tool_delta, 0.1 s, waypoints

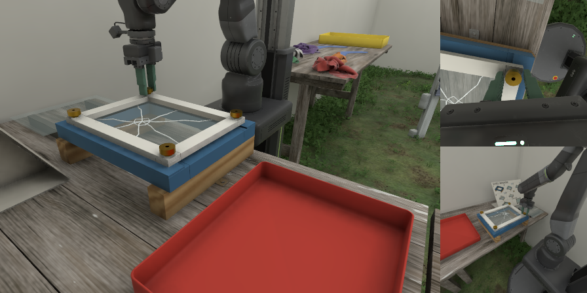R -200 217 763, 0 100 0, 34 0 94, 34. Base. Camera 336, 0 46 89, 100 -1 0

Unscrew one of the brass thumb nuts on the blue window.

R499500500500500560500 B501499501
